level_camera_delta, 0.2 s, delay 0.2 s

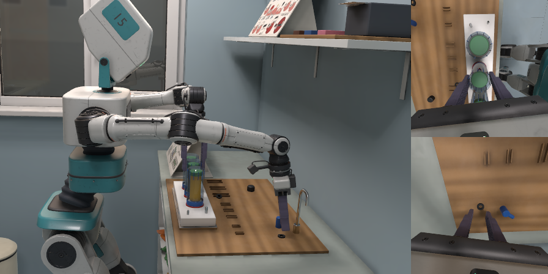R 278 564 1328, 17 99 -1, 9 0 100, 36. L -23 455 1554, 0 100 0, -96 0 -27, 57. Base. Camera 619, 1 22 98, 100 -5 0

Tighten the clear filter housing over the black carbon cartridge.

R500500500 L501501500500502500511 B500500500
